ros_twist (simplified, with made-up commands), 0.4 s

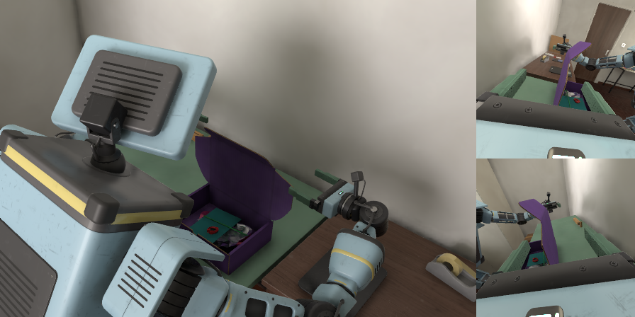R 597 -209 250, 6 100 -1, 100 -6 1, 107. L 592 223 249, 12 -99 0, -99 -12 -1, 110. Base. Camera -308 -692 1000, 65 52 -56, 65 -76 5

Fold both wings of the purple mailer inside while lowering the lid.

right_twist: {linear: {x: -0.009, y: 0.106, z: 0.001}, angular: {x: 0.00, y: 0.00, z: -0.02}}
right_gripper: {position: 0.108}
left_twist: {linear: {x: 0.004, y: -0.107, z: 0.000}, angular: {x: 0.00, y: 0.00, z: -0.02}}
left_gripper: {position: 0.110}
cmd_vel: {linear: {x: 0.000, y: 0.000}, angular: {z: 0.000}}
